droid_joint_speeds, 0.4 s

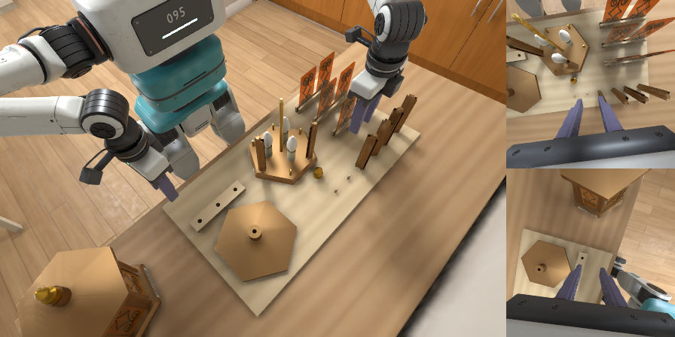R joints 132 58 -126 123 -72 79 136, 372 -260 214, 0 0 -100, -98 -18 0, 44. L joints 107 28 -105 68 107 -89 41, 568 200 227, -1 -1 -100, -5 100 0, 38. Torso joints 367. Base. Camera 763 -265 781, -43 29 -85, 66 75 -8

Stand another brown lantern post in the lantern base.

[0.00, 0.00, 0.00, 0.00, 0.00, 0.00, 0.00, 0.66, -0.18, -0.04, 0.00, -0.44, -0.08, 0.04, -0.37, 0.71, 0.000, 0.000, 0.000, 0.000]
